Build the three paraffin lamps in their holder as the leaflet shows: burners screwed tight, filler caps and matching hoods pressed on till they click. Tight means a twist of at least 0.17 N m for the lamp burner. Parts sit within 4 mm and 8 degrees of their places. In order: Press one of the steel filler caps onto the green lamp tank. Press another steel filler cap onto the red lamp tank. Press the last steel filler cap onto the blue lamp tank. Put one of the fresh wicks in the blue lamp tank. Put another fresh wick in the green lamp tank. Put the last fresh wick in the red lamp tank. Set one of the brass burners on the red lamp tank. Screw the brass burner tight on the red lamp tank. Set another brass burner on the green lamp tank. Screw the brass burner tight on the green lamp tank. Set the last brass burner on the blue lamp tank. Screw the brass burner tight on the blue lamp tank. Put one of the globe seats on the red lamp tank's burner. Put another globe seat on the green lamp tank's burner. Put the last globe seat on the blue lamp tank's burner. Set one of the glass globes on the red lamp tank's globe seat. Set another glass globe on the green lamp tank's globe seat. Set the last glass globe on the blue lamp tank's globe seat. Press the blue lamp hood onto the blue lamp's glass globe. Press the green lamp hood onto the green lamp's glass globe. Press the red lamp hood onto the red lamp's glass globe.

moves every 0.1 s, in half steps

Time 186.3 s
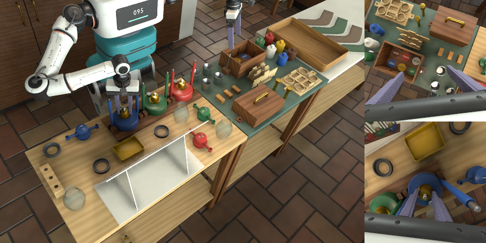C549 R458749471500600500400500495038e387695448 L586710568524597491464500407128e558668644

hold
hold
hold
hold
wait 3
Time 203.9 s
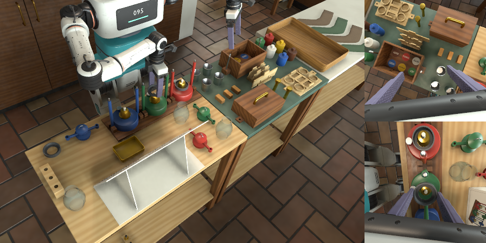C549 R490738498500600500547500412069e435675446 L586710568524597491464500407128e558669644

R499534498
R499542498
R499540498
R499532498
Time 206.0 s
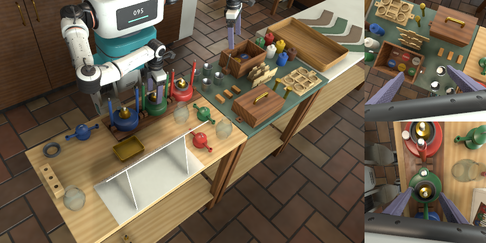C549 R489744496500600500547500412083e433678446 L586710568524597491464500407128e558669644

R456464462
R438484446
R427500438
R421506433501500502505
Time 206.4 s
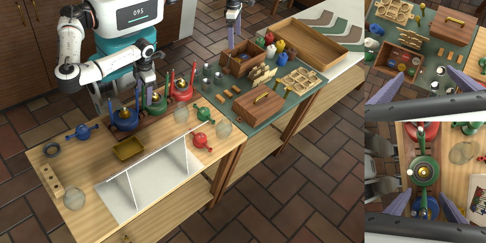C549 R476739485501600500547500412083e415675441 L586710568524597491464500407128e558669644

R419508434
R418508434
R416508435e380488518
R414508437498500501500e385482529
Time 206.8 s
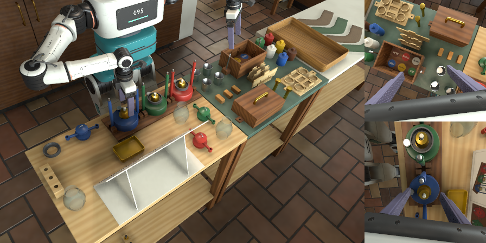C549 R458741470500600501547500412088e387674443 L586710568524597491464500407128e558668644

R415508439
R414508442
R412508443
R410508443501498502503
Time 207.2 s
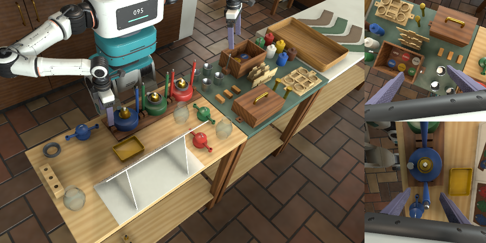C549 R439743457501600500548500412088e363671453 L586710568524597491464500407128e558668645

R411508445
R409510448498500501500
R407508448
R407508448498500501495
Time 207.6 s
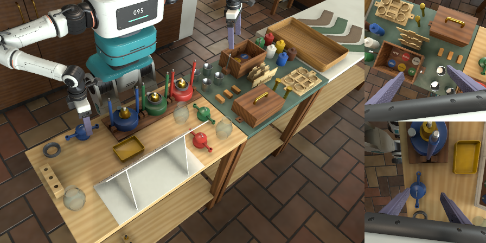C549 R418745445501600500548500412091e347667467 L586710568524597491464500407128e558668645

R407508453501500502500
R407508453
R409512454e473496540
R417520460
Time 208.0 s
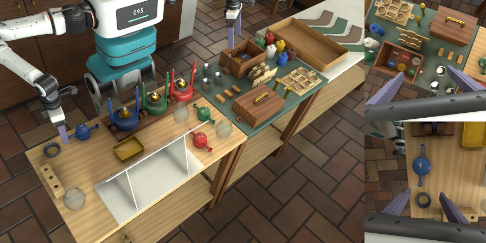C549 R398747434500600501548501412086e339664478 L586710568524597491464500407128e558668645

R435536469
R455550477
R477548487
R492536496
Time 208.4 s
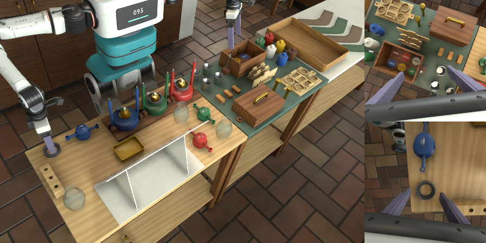C549 R387757429500600501548501412086e338664480 L586710568524597491464500407128e558668645

R498518501
hold
hold
R499514496
